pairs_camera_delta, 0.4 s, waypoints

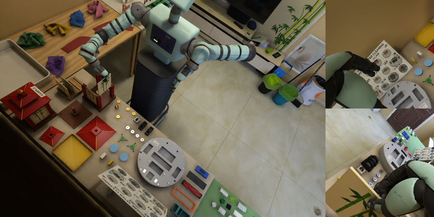R -370 -186 1214, -21 45 87, 83 55 -8, 0, tips 13 34 104, 18 46 104, 4 46 103. L 74 -124 992, -22 49 84, 58 -63 52, 81, tips 13 10 103, 18 -89 104, 3 -90 105. Base. Camera 1320, 22 -48 -85

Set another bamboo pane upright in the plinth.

R: position x=-16 y=+36 z=+63 rotation rx=-0.1 ry=+0.0 rz=+0.0 thumb thumb_x=+1 thumb_y=+13 thumb_z=-5 index index_x=+0 index_y=-6 index_z=-3 middle middle_x=+0 middle_y=-6 middle_z=-3 | L: position x=+0 y=+0 z=+0 rotation rx=-0.1 ry=+0.0 rz=+0.0
